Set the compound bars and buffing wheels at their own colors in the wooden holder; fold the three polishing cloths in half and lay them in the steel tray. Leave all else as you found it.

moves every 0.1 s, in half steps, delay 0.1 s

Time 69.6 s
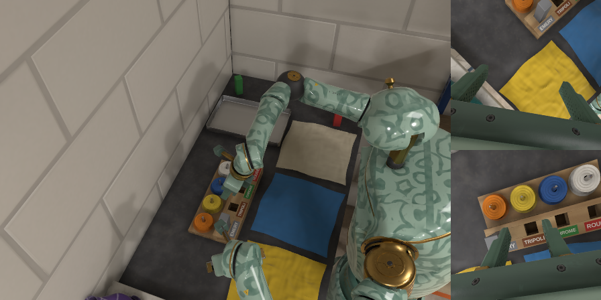C550 R488766434468593516542499591049e540711486 L493751363489591541597500525110e530727281

R518496606501512503500
R518496606502512501500
R520496604503512502500
R518496603503512502500
R518494603503512502500
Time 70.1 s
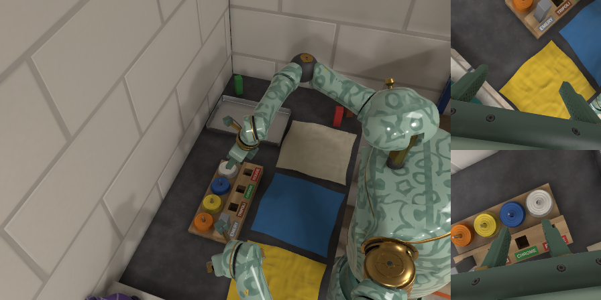C550 R494765465467592521553499585049e555712511 L493751363489591541597500525110e530727281

R518494603502512504500
R518494603502512504500
R518496603502512504500
R518496603503512502500
R518496603503512502500
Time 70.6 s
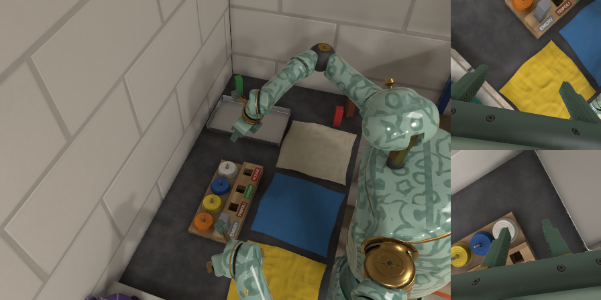C550 R498764491467591526561500579049e569714523 L493751363489591541597500525110e530727281

R512500604502516504500
R508506604502520504500
R503510603503522502500
R501512604506522502503
R501512604505524503500
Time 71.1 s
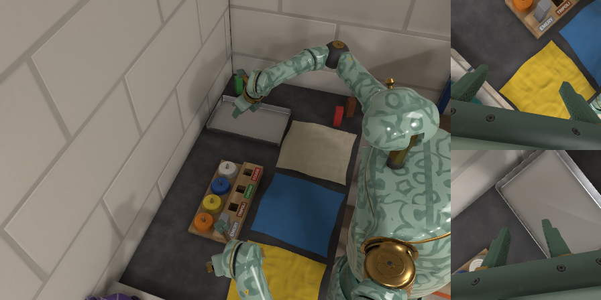C550 R501766522470589535575499567051e583718531 L493751363489591541597500525110e530727281

R502512605505524503500
R502510605505524503500
R501512604503524502500
R501512604505524503500
R501512604505524503500
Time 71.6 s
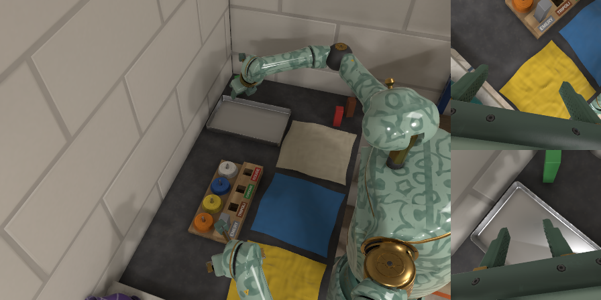C550 R501770551478587543588499548052e586722532 L493751363489591541597500525110e530727281

R500510598505522503500
R501510589505520503500
R501508575503518502500
R500506562503514502500
R498504547503510502500
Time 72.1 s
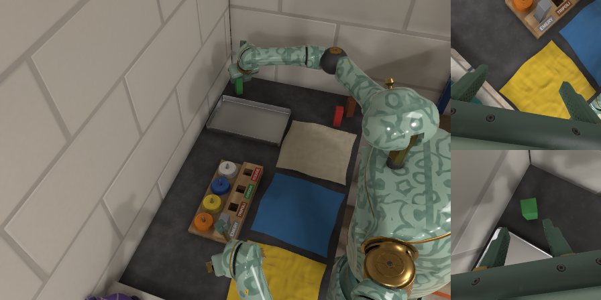C550 R502773572484586549595499532052e582724530 L493751363489591541597500525110e530727281

R499502533503508502500
R499500516
hold
hold
hold
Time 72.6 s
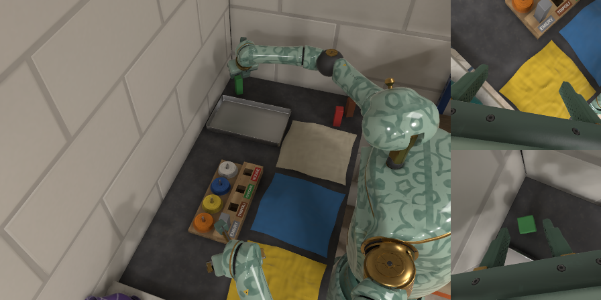C550 R502774578486585551596499528052e579725529 L493751363489591541597500525110e530727281

hold
R499506504
R498514506500500500496
R496522509
R497526512
R495530511
